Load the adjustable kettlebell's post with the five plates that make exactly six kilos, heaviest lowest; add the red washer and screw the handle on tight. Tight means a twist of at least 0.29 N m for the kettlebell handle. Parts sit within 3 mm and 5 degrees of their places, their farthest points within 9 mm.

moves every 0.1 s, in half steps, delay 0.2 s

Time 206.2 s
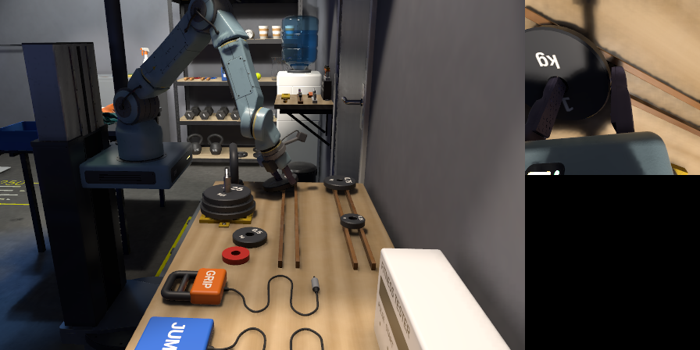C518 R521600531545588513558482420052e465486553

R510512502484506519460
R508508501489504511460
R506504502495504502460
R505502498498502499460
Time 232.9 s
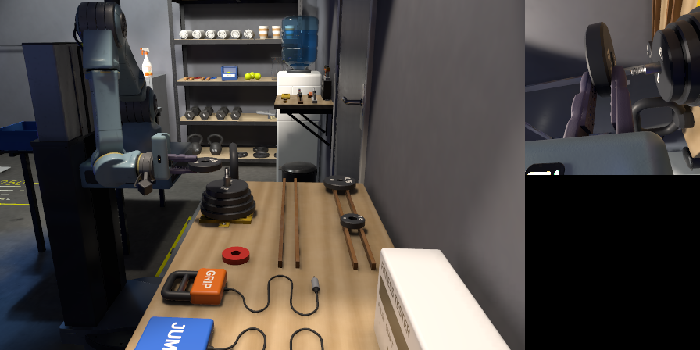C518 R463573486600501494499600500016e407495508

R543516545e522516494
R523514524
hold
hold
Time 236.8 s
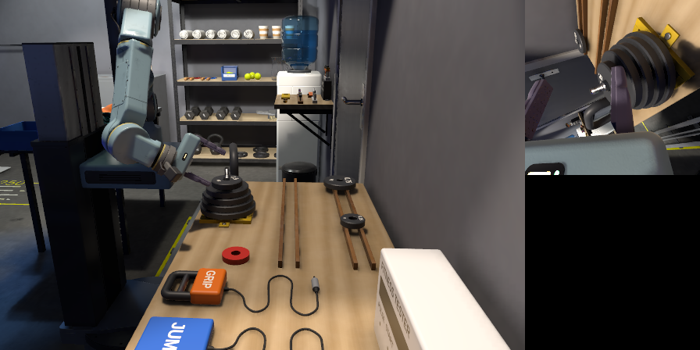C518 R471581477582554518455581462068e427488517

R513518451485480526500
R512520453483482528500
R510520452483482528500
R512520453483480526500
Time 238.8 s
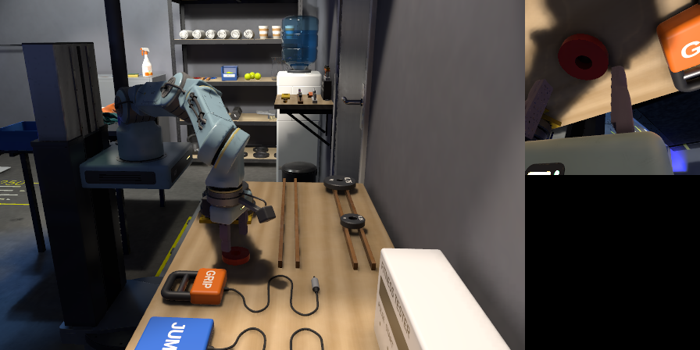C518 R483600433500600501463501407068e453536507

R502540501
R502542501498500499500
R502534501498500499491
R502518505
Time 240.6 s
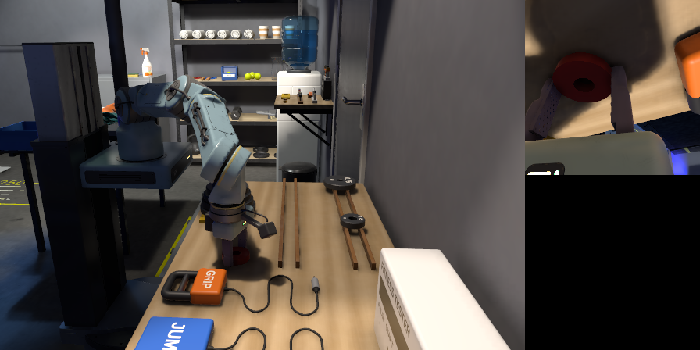C518 R484609434500600499463500407054e455538508

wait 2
R499478502500496500500
R500454504500488500500
R503432519500478500500
R503424536502472501500
R502422555502466501500
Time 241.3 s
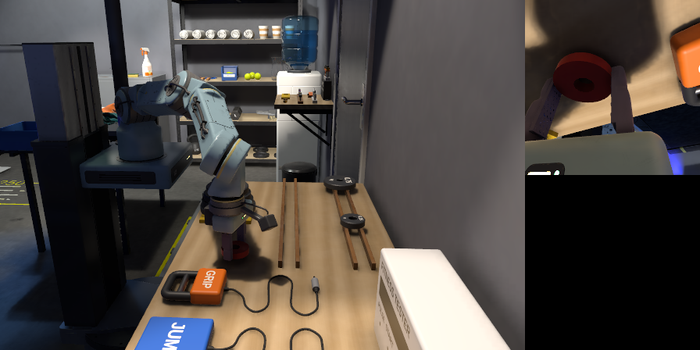C518 R484604434501600499467499406054e456534509

R499434568500466500500
R499446579500466500500
R499454584502466501500
R498462587502466501500
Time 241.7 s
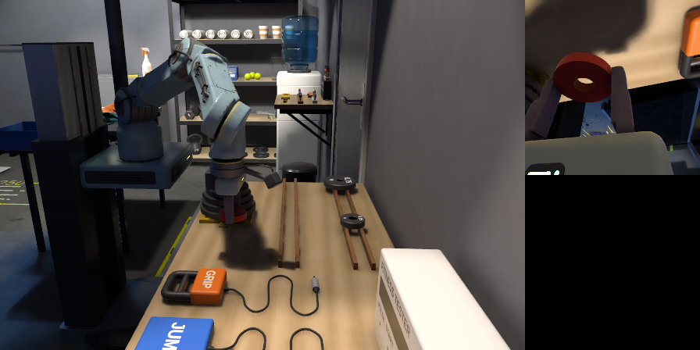C518 R484588445501600499490499400054e458513519

R497466589499466502500
R497468594499466502500e483422564
R499472596502466501500
R496476593502466501500
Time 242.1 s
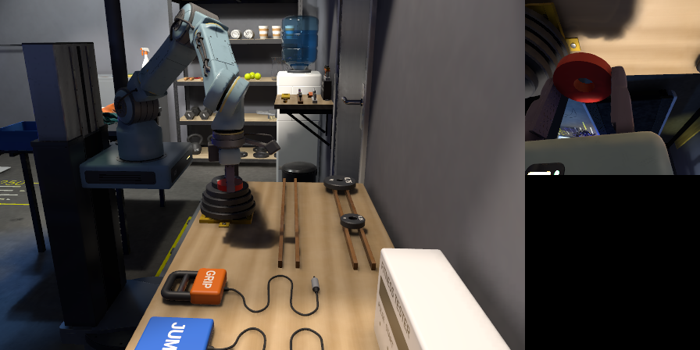C518 R483579464501600499516499401054e458494534

R498480592502466501500
R499484579500474500500
R498490559500480500500
R498496532
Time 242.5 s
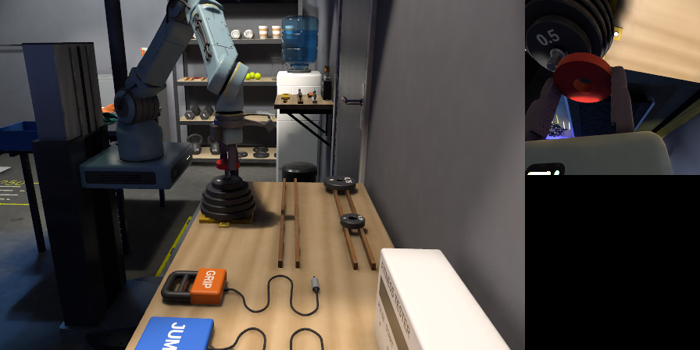C518 R482574484501600500541500409054e453479547

hold
hold
hold
hold
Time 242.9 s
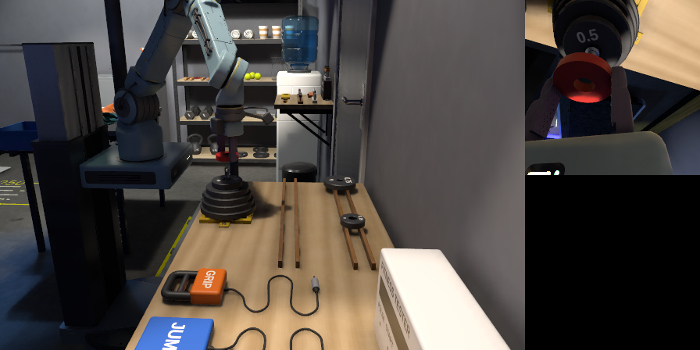C518 R482572492501600500549499413054e451475552

hold
R498514499501498503500
R496528499
R497536497
R498534499
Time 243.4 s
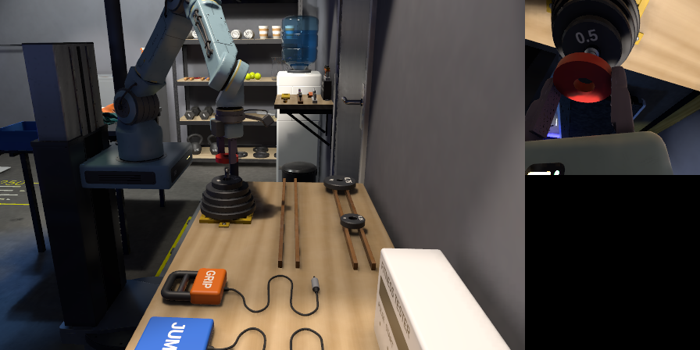C518 R481575492500600500550500413054e451476552

R500534500
R500530500
R498526499
R500522500
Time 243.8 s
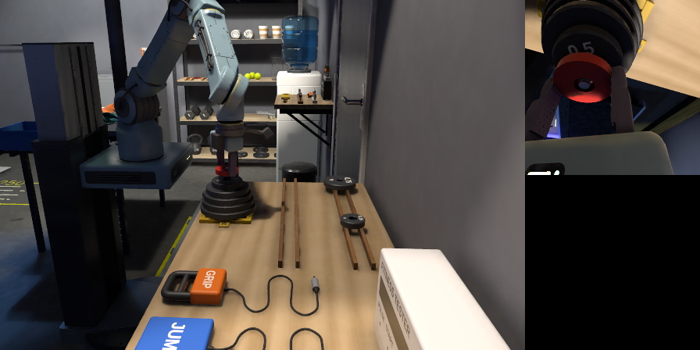C518 R481582492500600500550500413054e454479549

R500514500
hold
hold
R501502498500502500510
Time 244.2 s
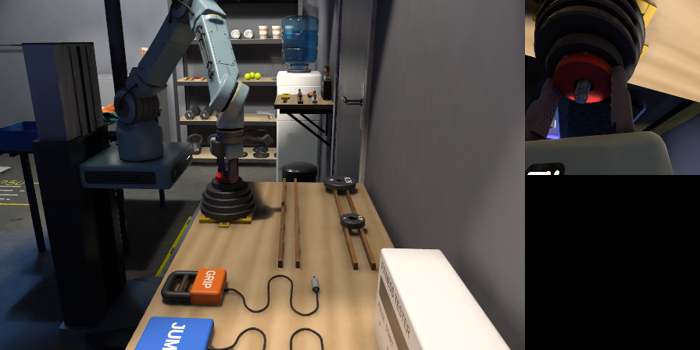C518 R481586492500600500550500413054e455481548

R501502496500502500507
R501502496500500500500
hold
hold
hold
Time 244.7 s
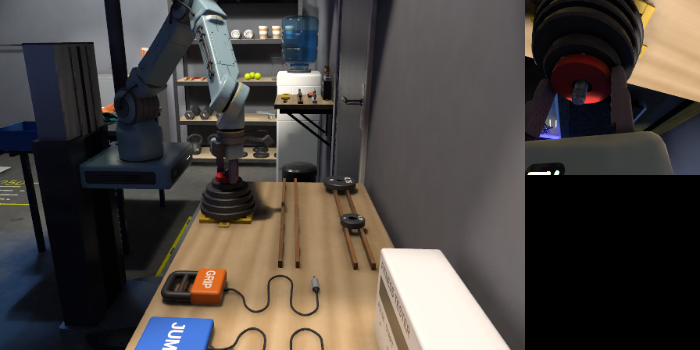C518 R481586491500600500549500413061e456481547

hold
R500476500500498500500
R499450502503494499500
R500438504505482498500
R499440508508470497500
R499442519509466495500
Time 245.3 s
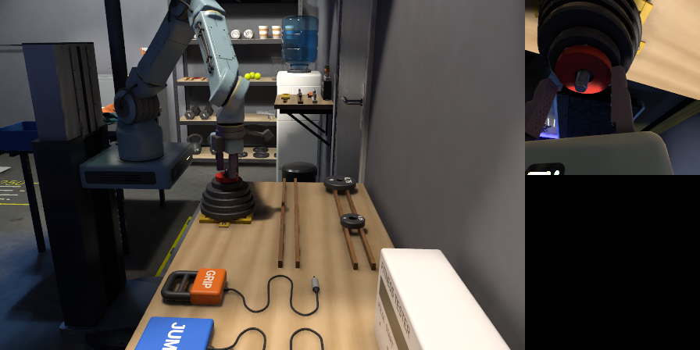C518 R481581491500600501551501414061e453479549

R498448532511466494482
R498460544510464495500
R498476553510466495500
R500488560510466495500
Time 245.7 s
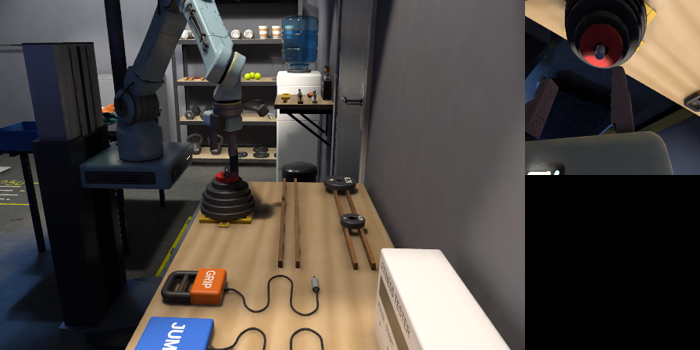C518 R481568495503600508570504429058e446472551

R500496560510466495500
R500504560510466495500
R502508561511466494500
R504512560511466494500
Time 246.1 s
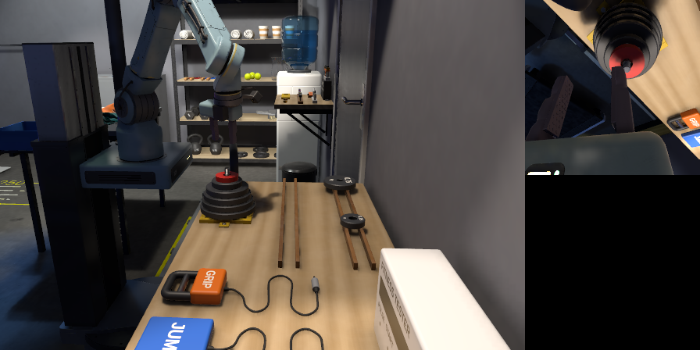C518 R481565508503599516586506450043e440468555

R504514562509464495500
R506516561509466495500
R508516561510466495500
R509514559510466495500
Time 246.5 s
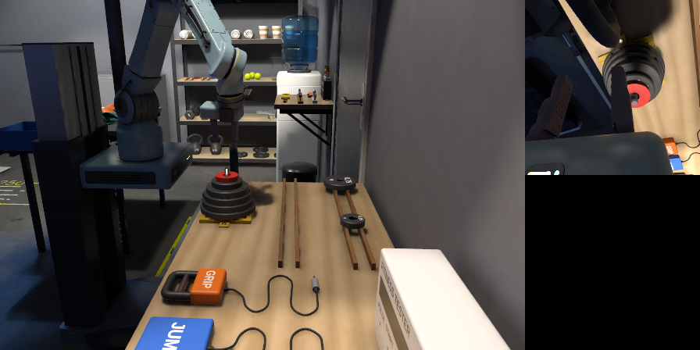C518 R481567521502597524597505475043e438466557

R509514559510466495500
R510510547509472495500
R508508533506480496500
R505504519503490499500
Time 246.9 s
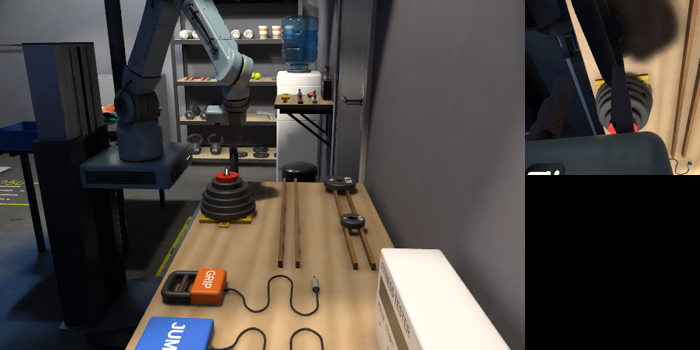C518 R482570535498595531600502501043e439466558

hold
hold
hold
hold
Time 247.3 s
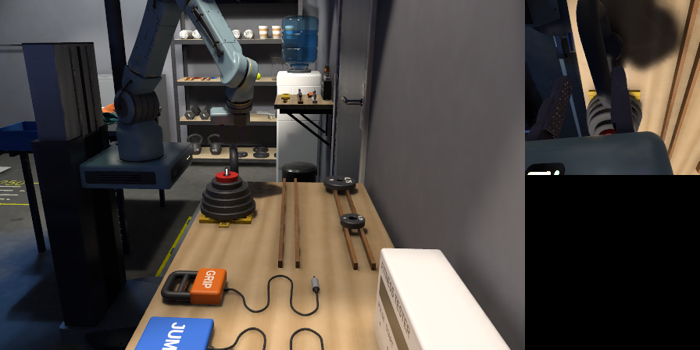C518 R484571539496594533599500511043e440466559

R500508500494500500500
R500514500486500499500
R499520502477500498500
R500526500471500497500
R500528500468502498500
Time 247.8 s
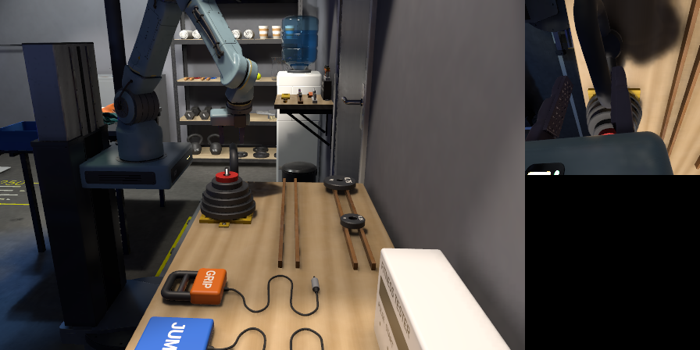C518 R484573539497596529599500511043e440466560

R500526500471502497500
R499526502477500498500
R497526501486500499483
R494516500
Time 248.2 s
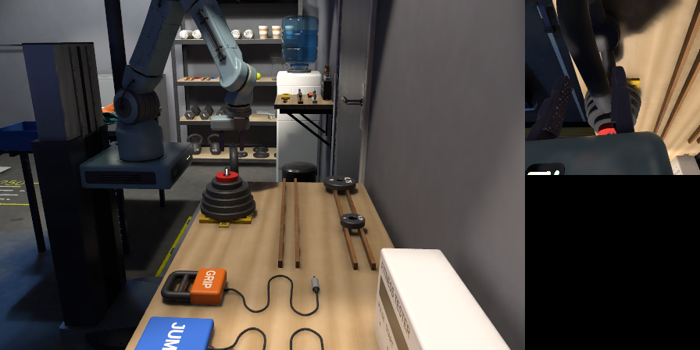C518 R484579539499600507600500510043e442465567

R490504498498500499500
hold
hold
R498500499499500502473
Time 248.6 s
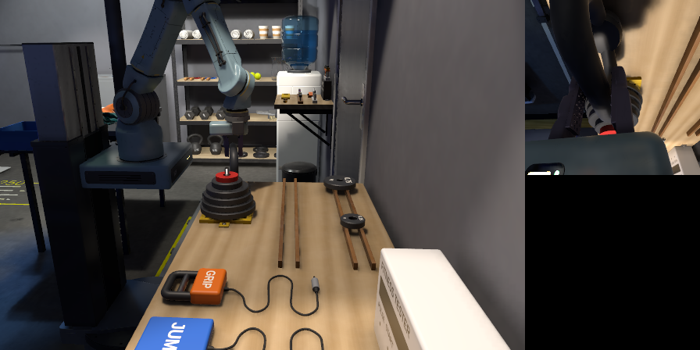C518 R482582539500600501599500510026e444465568

hold
R499500502500500500500
hold
hold
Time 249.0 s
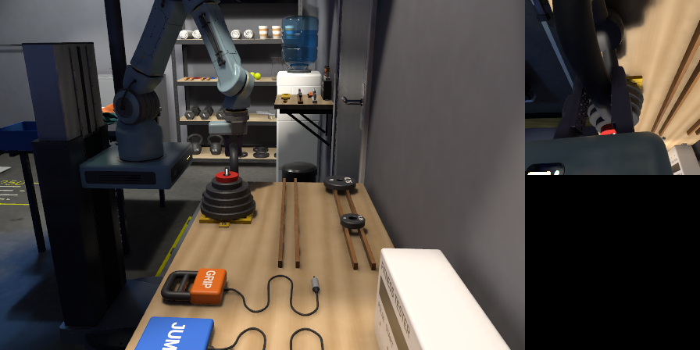C518 R482582539500600500599500510023e444465568

hold
R501474498
R500446494
R498418478
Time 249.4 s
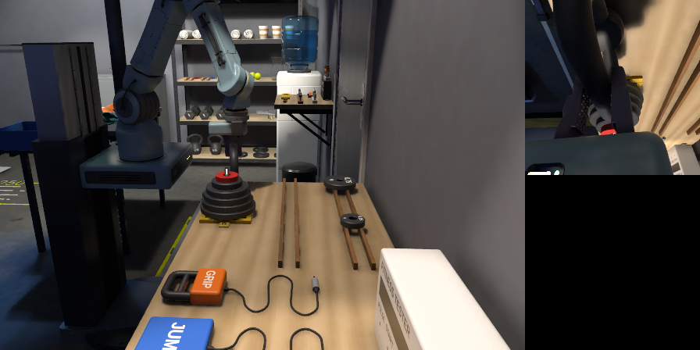C518 R482582539500600500599500510022e444465569

R498402461
R499402444
R496414429
R496430417e484498474
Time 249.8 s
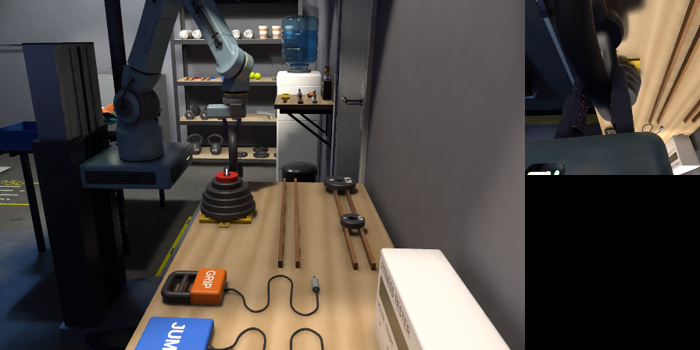C518 R482567535499600501599500510022e435460572

R497442411e495506464
R495456403
R495470403
R495484414
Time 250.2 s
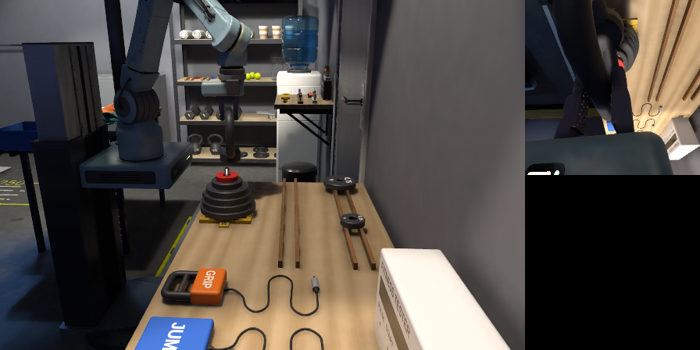C518 R481552518500600501599500510022e431459567

R497494437
R498496467
R499496491
R499496502
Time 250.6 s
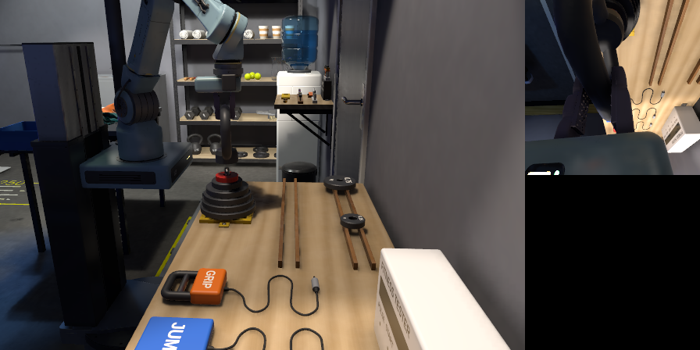C518 R481548499500600501599500510022e435464558

hold
hold
R500504500
R502516501
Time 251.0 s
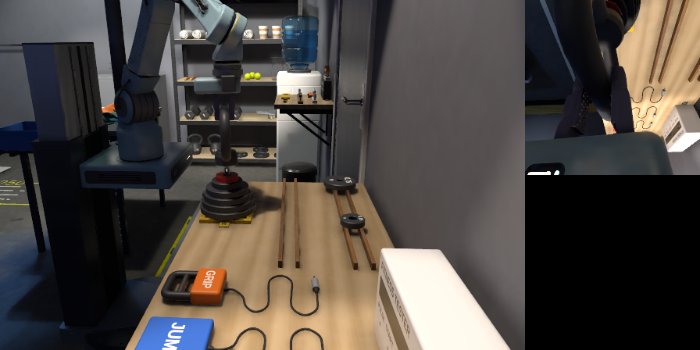C518 R481549498500600500599500510022e435464557

R502518501
R499512502
R499504502
hold
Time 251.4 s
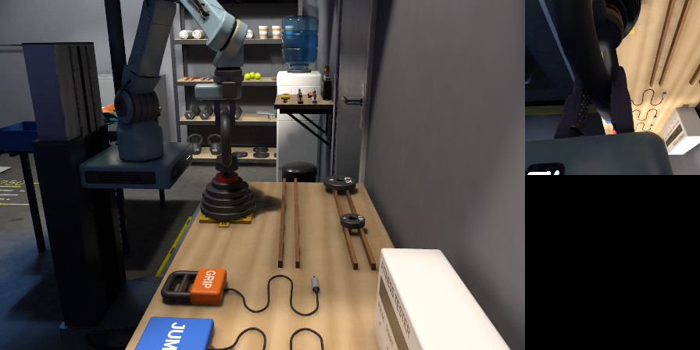C518 R481553498500600500599500510022e436465556

hold
R498494499
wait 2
R501502503
R501508503499504502500
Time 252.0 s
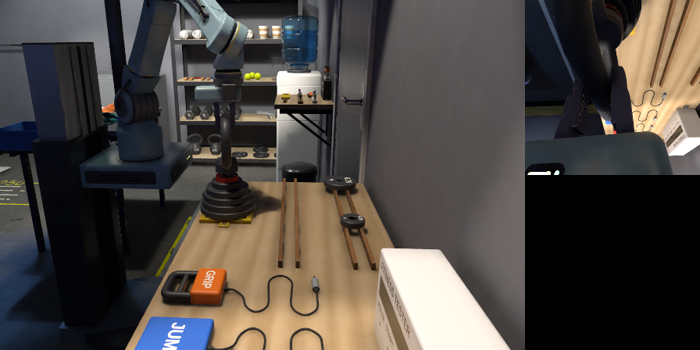C518 R481553498500600500599500510022e436465556

R501506503501512503500
R501506503501522503500
R502506501501532503500
R500506500502536501500
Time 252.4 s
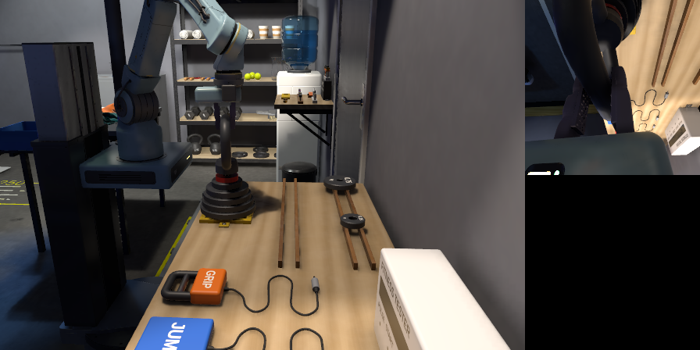C518 R481554498500600500600500506022e437466556

R500506500500538500500
R500506500500538500500
R500506500502538501500
R500506500502538501500
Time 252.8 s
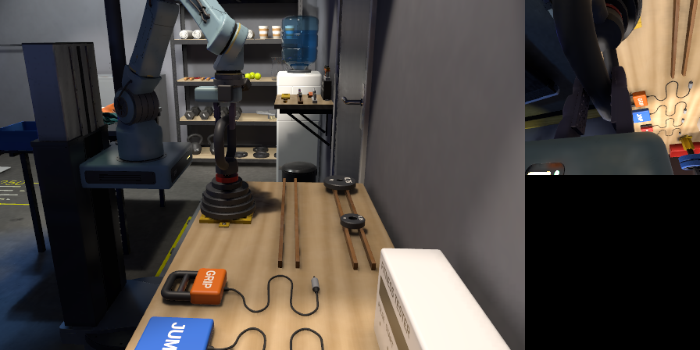C518 R481554497500600500598500481022e439466557

R500506500500538500500
R500506500500538500500
R500506500500538500500
R500506500500538500500
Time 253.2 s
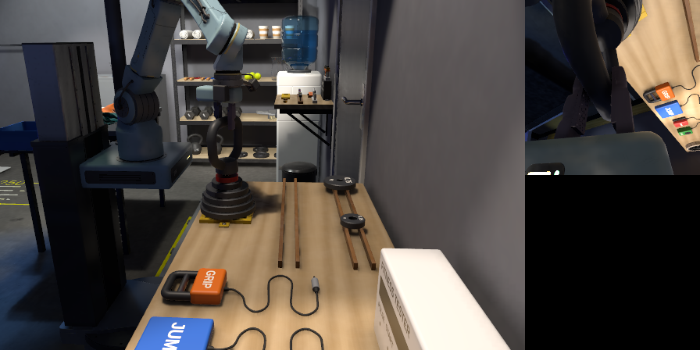C518 R480554496500600500589500454022e441467558

R500506500500532500500
R502504501500524500500
R502498501500514500500
R502490501
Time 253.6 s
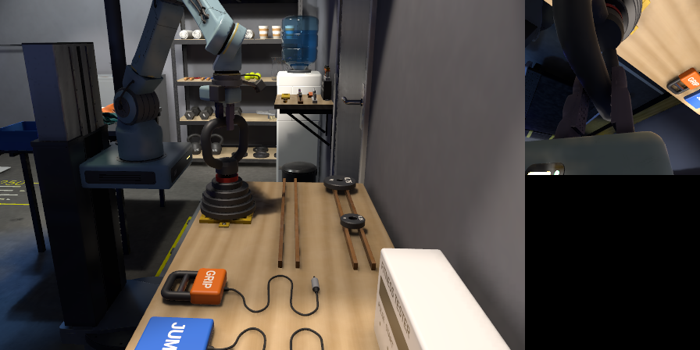C518 R480554496499600500574500433022e442467558

hold
hold
R502494501501500498510
R503494499501500498509
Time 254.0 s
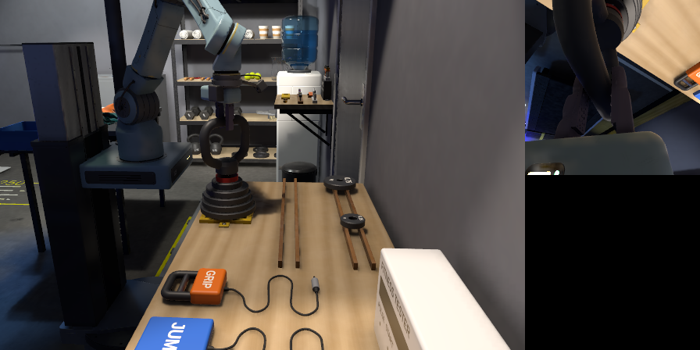C518 R480554495499600500570500428022e442467559

hold
hold
hold
hold
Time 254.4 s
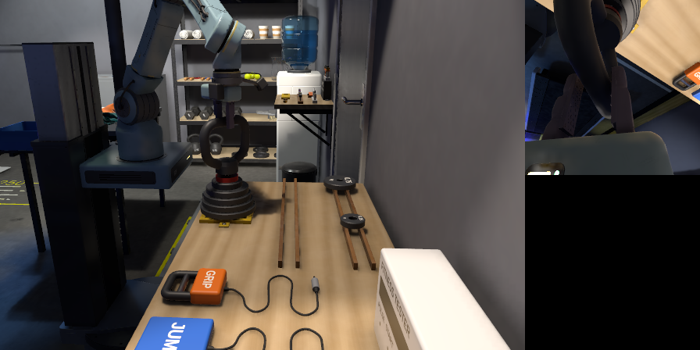C518 R480553495500600500570500428031e442467559

hold
R500476500
R501456498500500500469
R498460488500496500500
R494480476499490502500
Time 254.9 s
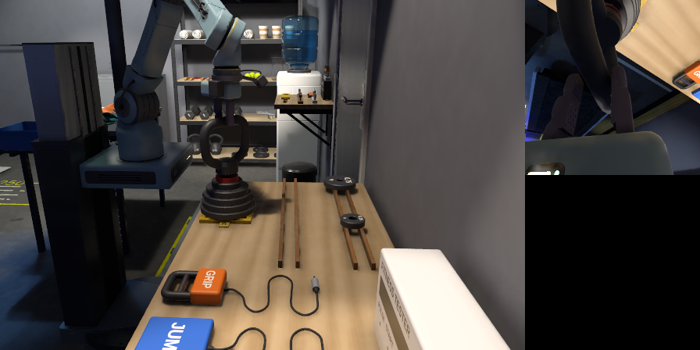C518 R480550495500600500570500428031e442467559

R495492470500488500500
R494500472500488500500
R493512474500484500500
R492522477500480500500
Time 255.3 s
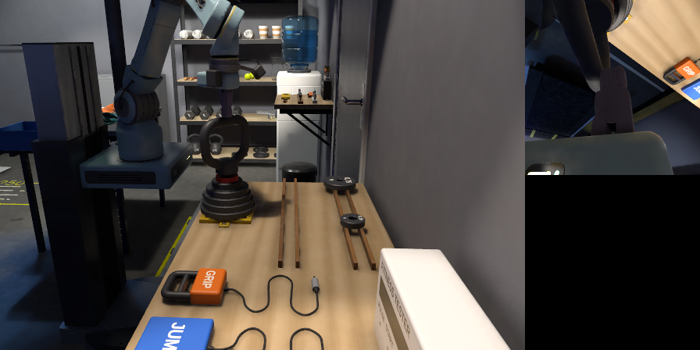C518 R479545490500600500575500433000e441467557

R493532486500480500500
R488536497500480500500
R467524513500480500500
R446508528500480500500
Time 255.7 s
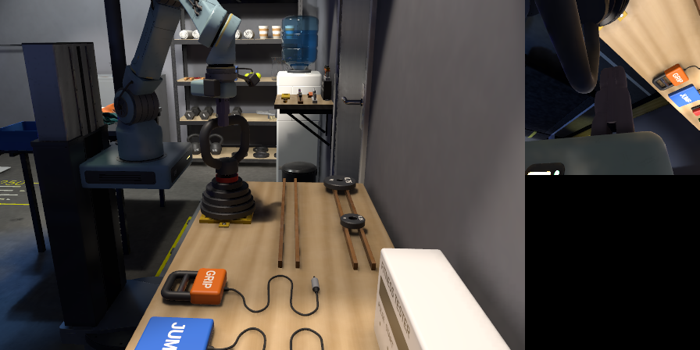C518 R478551486500600500583500445000e441469553

R449500557500480500500
R467500584500480500500
R512500591500480500500
R551500578500480500500
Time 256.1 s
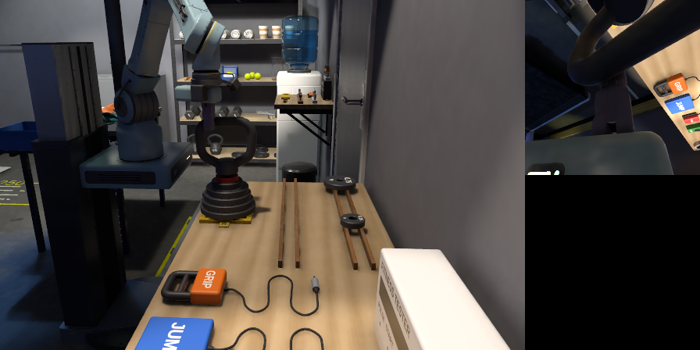C518 R468553495500600500591500458000e435464557

R583500539501478503500
R589500497501480503500
R577502451500480500500
R548502422501480498500
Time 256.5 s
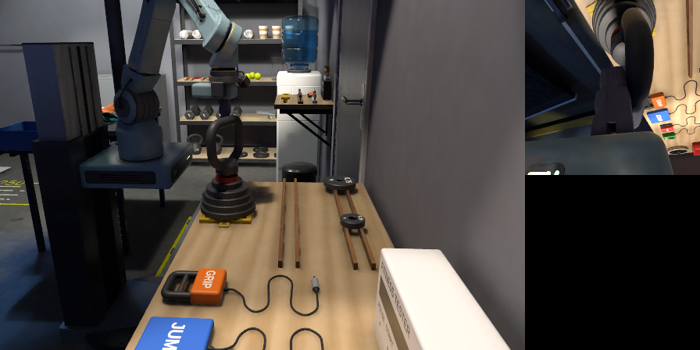C518 R479553508499600500596501473000e435462564

R497502411501480498500
R456502416498480499500
R421502450498480499500
R408500494500480500500
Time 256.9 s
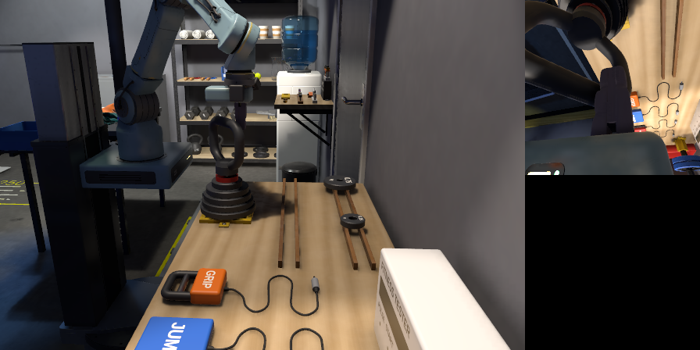C518 R486554492499600500599501488000e443469554

R419500541500480500500
R449500575500480500500
R492500591500480500500
R532500588500478500500
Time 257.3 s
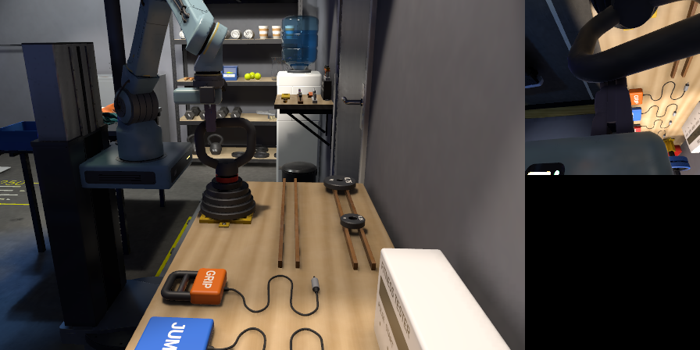C518 R469554493500600500600500504000e434465554

R572502552499480502500
R593502515502480501500e540520486
R585502469502480501500e547532458
R560502429500480500500
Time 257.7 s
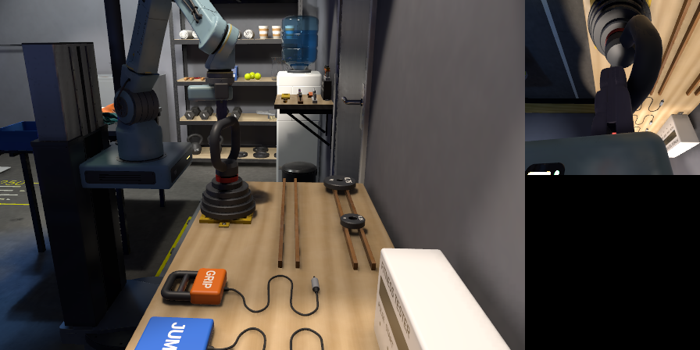C518 R478554508499600500598501519000e432461562

R518502410500480500500
R474502412500480500500
R432500439501480498500
R410500477501480498500
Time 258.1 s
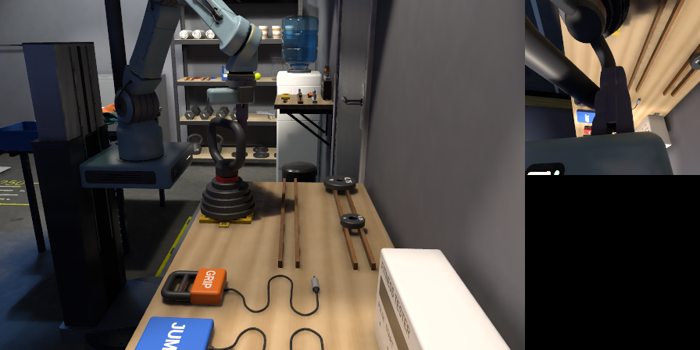C518 R487555493499600500594501534000e440468552

R411500523498480499500
R435500562498480499500
R476500587500480500500
R518500591500480500500
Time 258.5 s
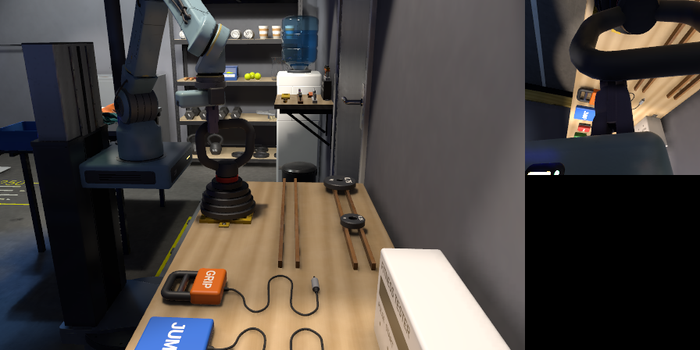C518 R470555492500600500588500548000e431465550

R562502565499478502500
R588502533501478503500
R590502484502480501500
R574502448500480500500
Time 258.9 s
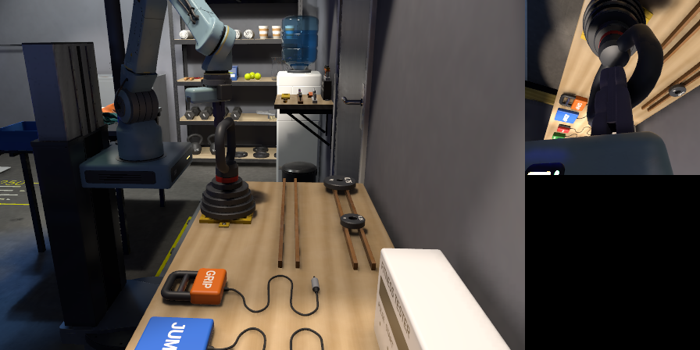C518 R476555508500600499579501562000e428461560

R543502435500480500500
R515502446500482500500
R500500468501488498500
hold
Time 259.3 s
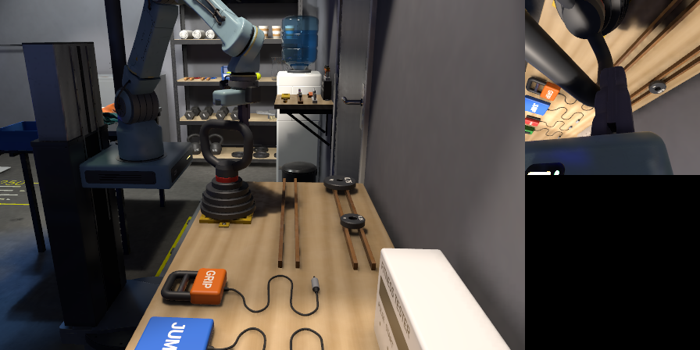C518 R489555498499600500569501573000e438468552

R500500500
hold
R500496500
R501478503
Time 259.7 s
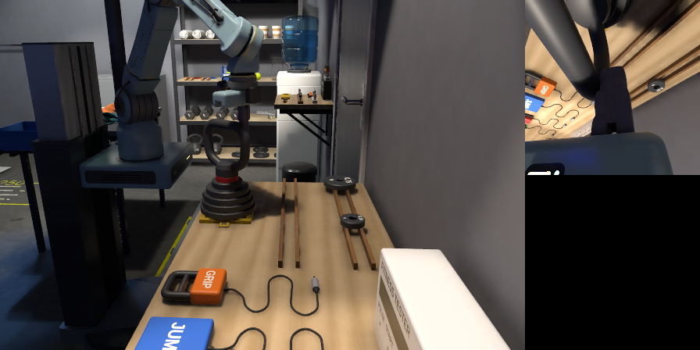C518 R489555495500600500566500575000e438469549

R498462506500500500540
R487464512
R476474516498498499500
R469488518500496500500
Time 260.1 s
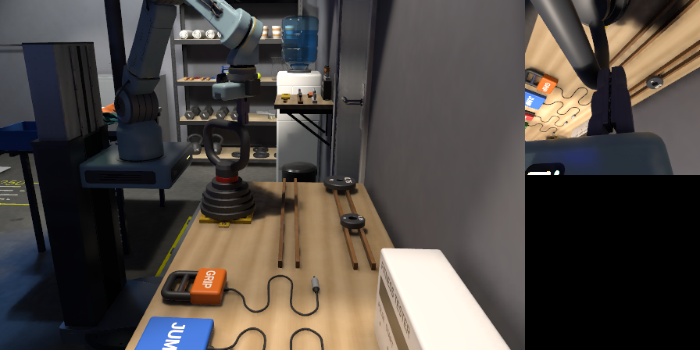C518 R489550496500600500566500575004e437468550

R471498519
R475512514500498500500
R479526511
R487538506
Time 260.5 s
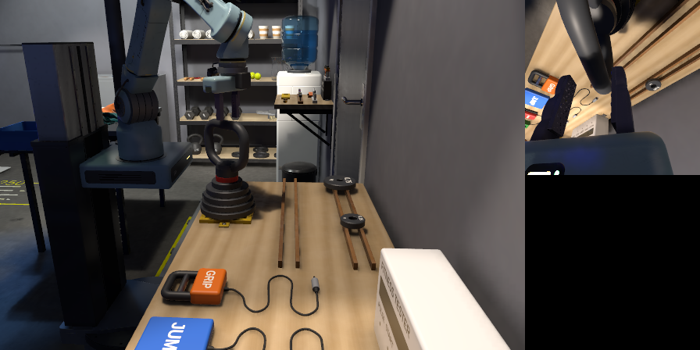C518 R483548500500600500564500576040e432464555

R496542500500500500487
R498528495
R496510494
hold
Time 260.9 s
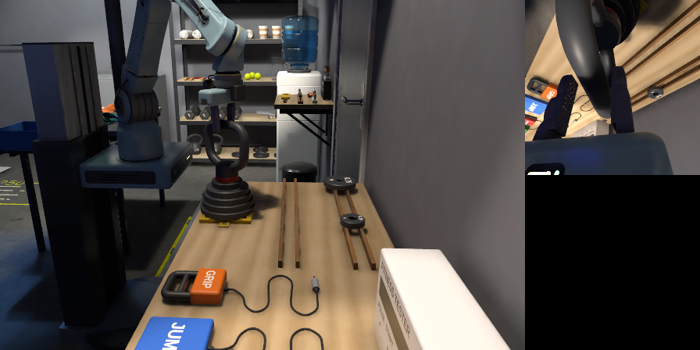C518 R480556501500600500564500577033e432464554

hold
R498498499499500502473
hold
hold
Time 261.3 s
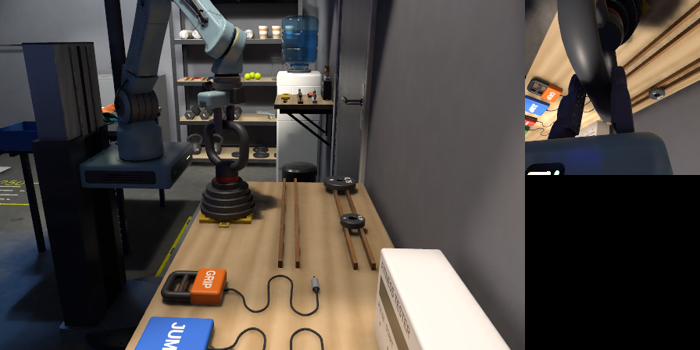C518 R480556500500600500564500577025e432464553

hold
hold
hold
hold
